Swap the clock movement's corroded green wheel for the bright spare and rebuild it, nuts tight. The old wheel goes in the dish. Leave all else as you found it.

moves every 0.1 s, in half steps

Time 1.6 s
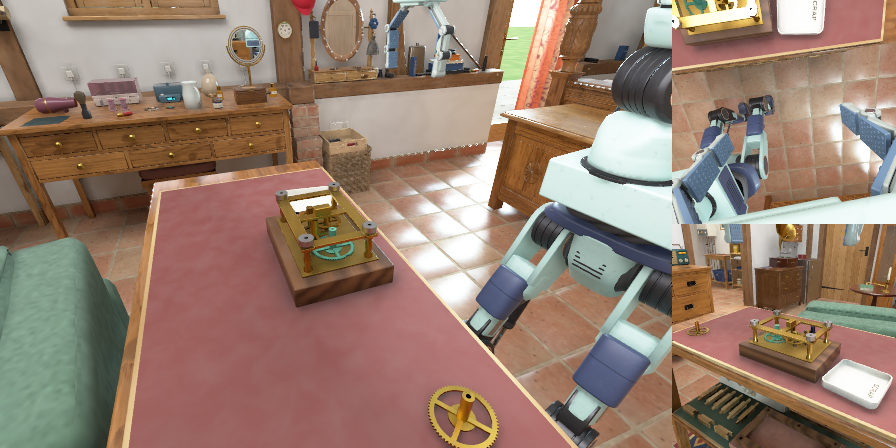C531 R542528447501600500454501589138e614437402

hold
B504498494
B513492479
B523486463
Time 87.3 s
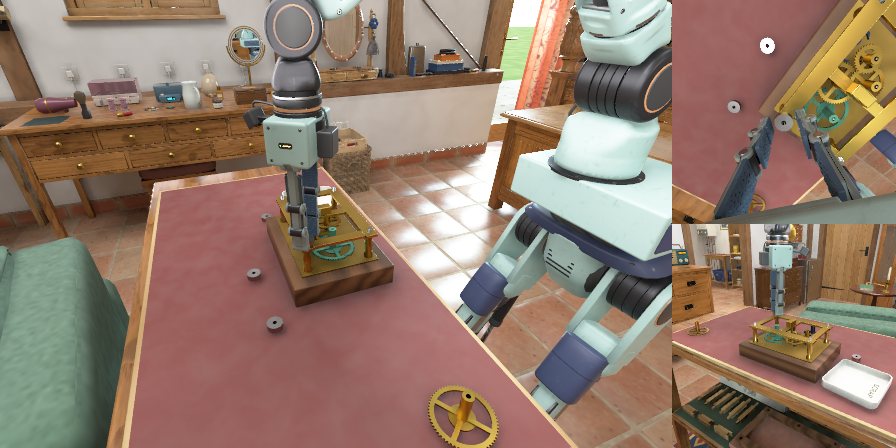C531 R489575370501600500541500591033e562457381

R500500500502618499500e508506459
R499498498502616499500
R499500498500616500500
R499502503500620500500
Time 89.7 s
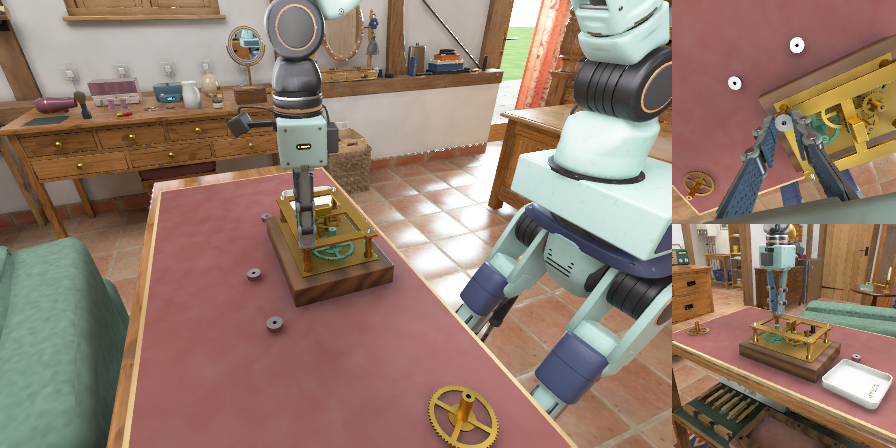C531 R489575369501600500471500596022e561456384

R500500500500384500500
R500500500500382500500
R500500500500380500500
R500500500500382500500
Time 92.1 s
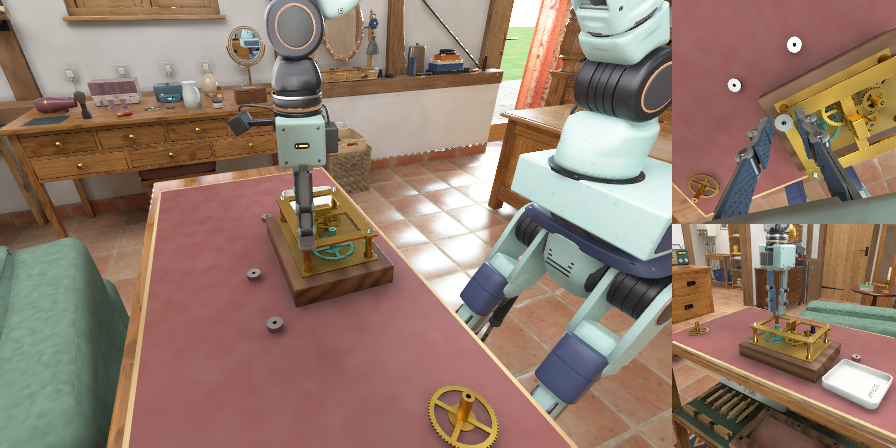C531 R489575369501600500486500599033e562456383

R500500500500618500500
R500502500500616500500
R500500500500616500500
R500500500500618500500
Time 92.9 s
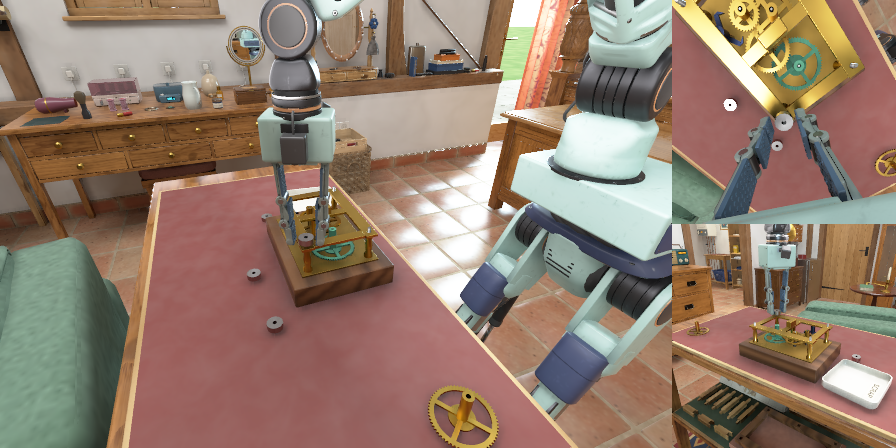C531 R489575369501600500600499493033e565459369

R499500503500614500500
R500502500502590499500
R500500500502564499481
R500500500500538500500
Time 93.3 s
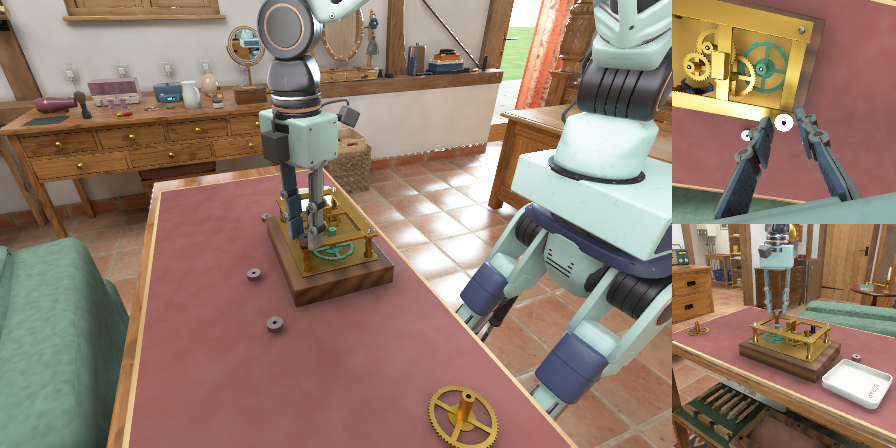C531 R489575370501600501572500430033e565462363

R500500500500516500500
R500500500500506500500
R500500500
hold
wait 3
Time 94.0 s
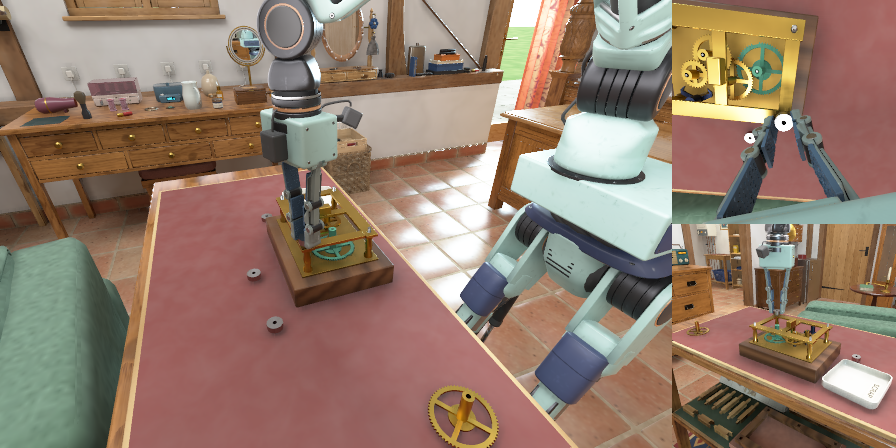C531 R489575370501600500566500425022e566462362

R500500500500450500500
R500500500500400500500
R500500500500384500500
R500500500498382501500
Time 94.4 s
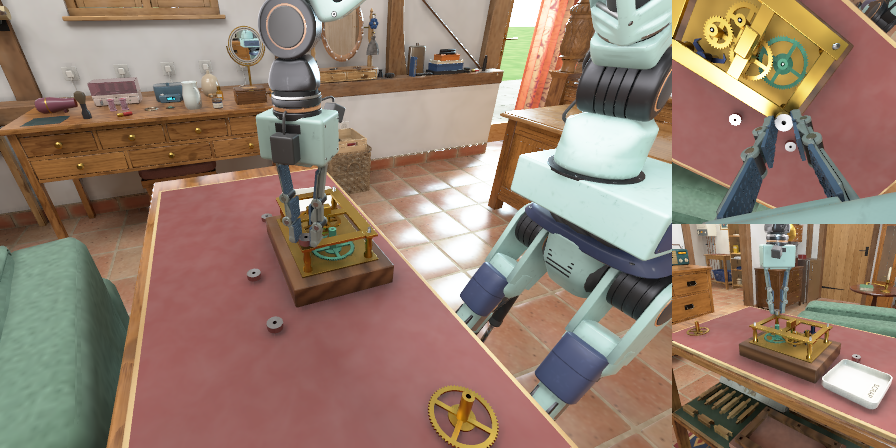C531 R489575369501600501597499475022e565460367

R500500500498382501500
R500500500500384500500
R500500500500384500500
R500500500500382500500
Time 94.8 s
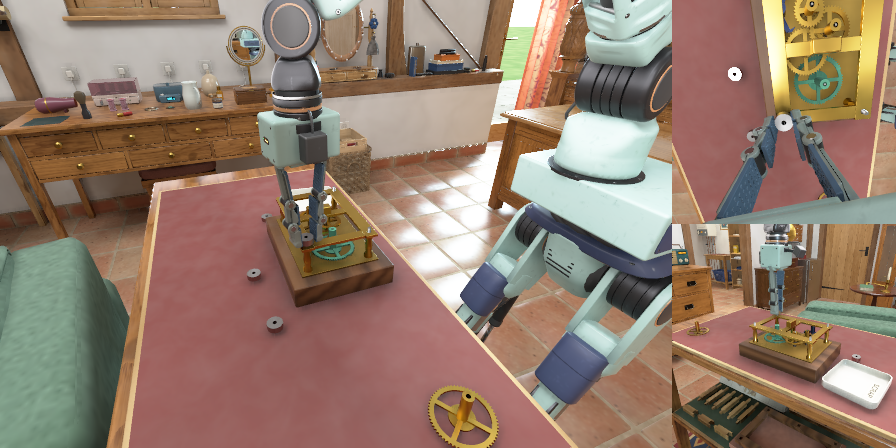C531 R489575369501600501581499559022e564458375

R500500500499382498500
R500500500499382498500
R500500500500382500500
R500500500500380500500
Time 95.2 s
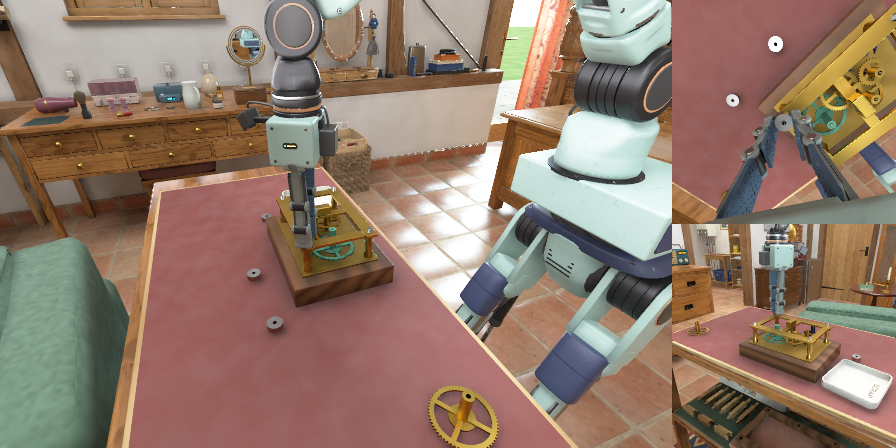C531 R489575369501600501505499600022e562457382

R500500500500380500500
R500500500500382500500
R500500500499382498500
R500500500499382498500
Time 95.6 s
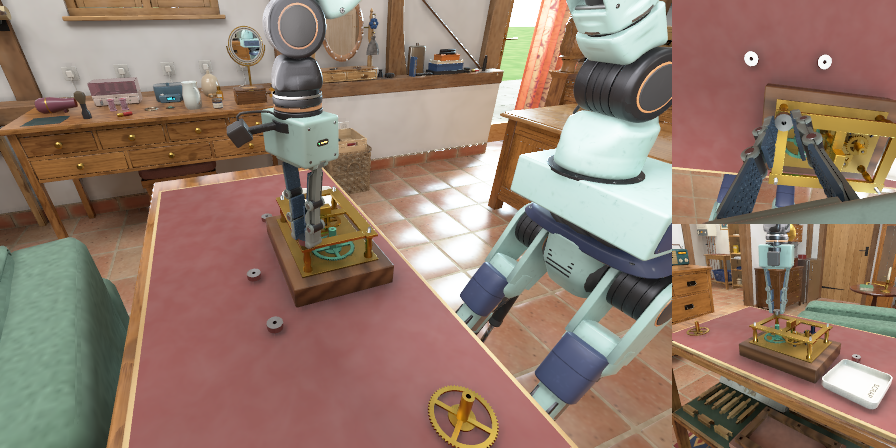C531 R489575369501600501425500566022e560456389

R500500500500382500500
R500500500500382500500
R502500499500382500500
R502502499499386498500
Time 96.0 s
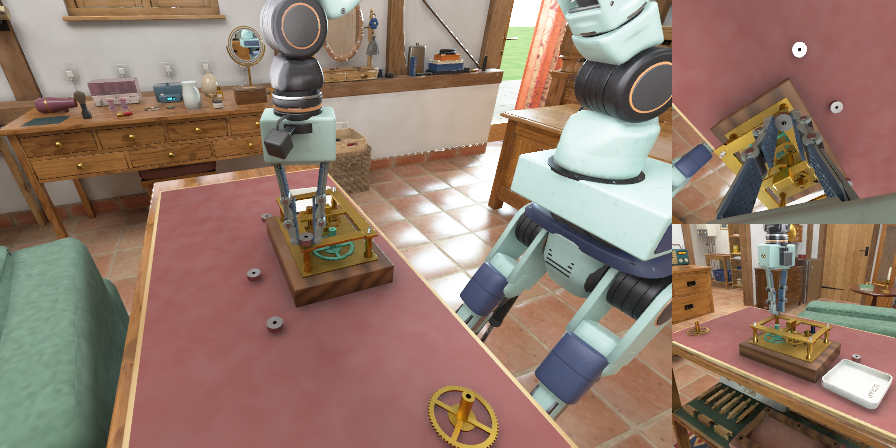C531 R489575369501600501401501483022e559457395

R502502499499404498500
R502502499499430498511
R502502499500462500500
R502500499500488500500
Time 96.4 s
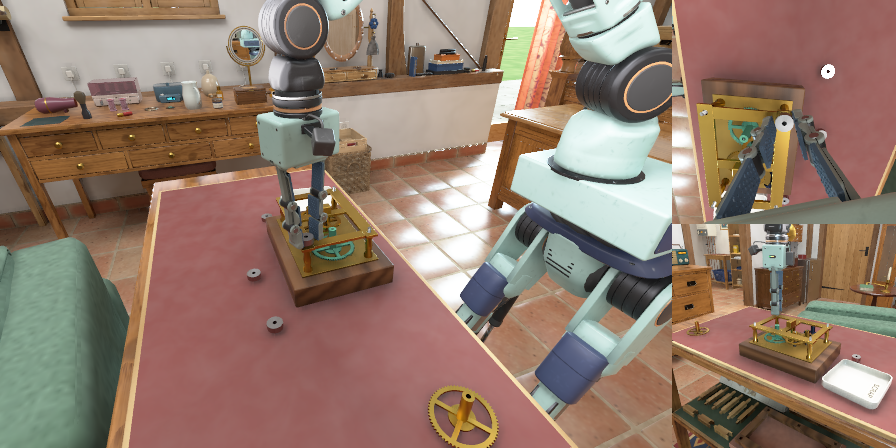C531 R490575369501600501425501434031e557458400

hold
R498500501500510500500
R499502503500550500500
R500500500500594500500
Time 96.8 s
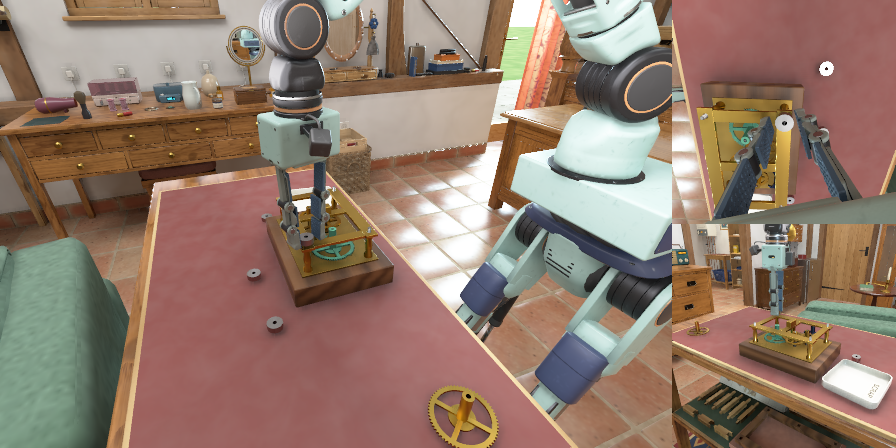C531 R489575369501600501416501446033e558458398

R499498498498614501500
R499498498498618501500
R500500500500620500500
R500500500500618500500
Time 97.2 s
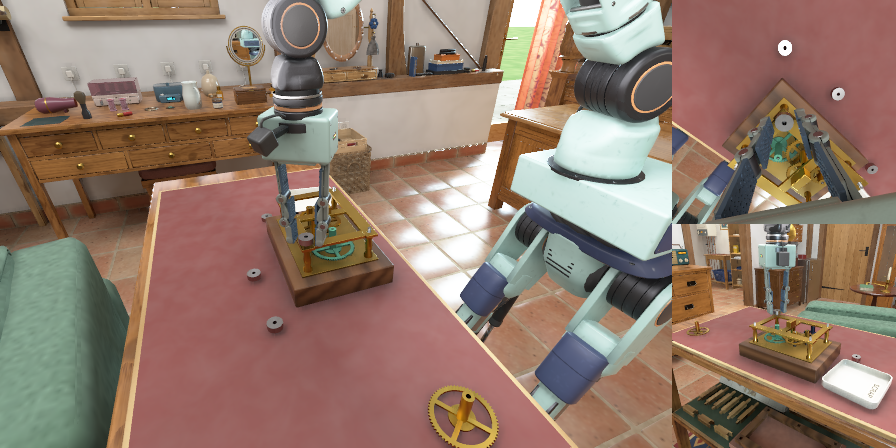C531 R489575369501600500402501521033e560457392

R500500500500616500500
R500500500500618500500
R500500500500618500500
R500500500499618498500
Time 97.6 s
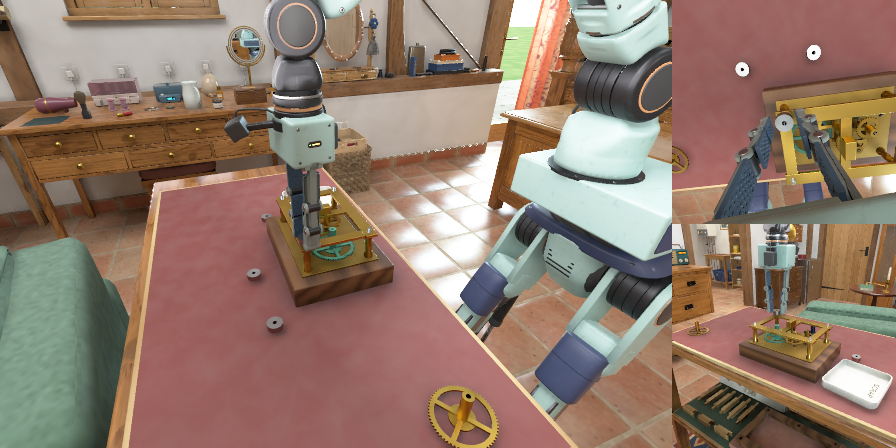C531 R489575369500600500454500589033e561456385

R500500500499618498500
R500500500500618500500
R500500500502618499500
R500500500502618499500
